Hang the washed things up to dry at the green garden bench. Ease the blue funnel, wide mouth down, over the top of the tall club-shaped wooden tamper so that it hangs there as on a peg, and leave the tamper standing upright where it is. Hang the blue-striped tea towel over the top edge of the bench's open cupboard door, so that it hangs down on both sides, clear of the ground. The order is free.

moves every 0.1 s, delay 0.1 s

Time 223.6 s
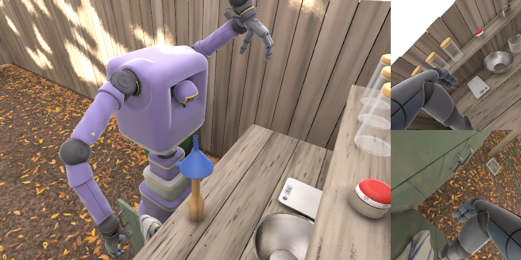C535 R421731368529579555452561437064t517500606i526580607m507580607e398616386 L553555451499600501419499559083t517511604i526408607m507408607e552541533

hold
hold
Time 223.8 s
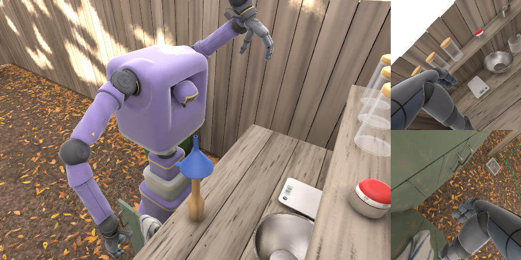C535 R421731368529579555452561437064t517500606i526580607m507580607e398616386 L553555451499600501419499559083t517511604i526408607m507408607e552541533

done
